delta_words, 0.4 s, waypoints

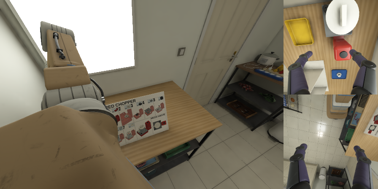R 412 162 10, 0 100 0, -54 0 84, 126, tips 0 -74 146, 0 74 147. L -430 532 481, 0 100 -1, -30 1 95, 104, tips 0 61 146, 0 -60 146. Base. Head 57 40. Camera 722, 0 65 76, 100 0 0

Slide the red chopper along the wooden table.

R near 1 L left 7 down 1 away 16 tipaway 0 open 1t500500500i500500500 B500500500
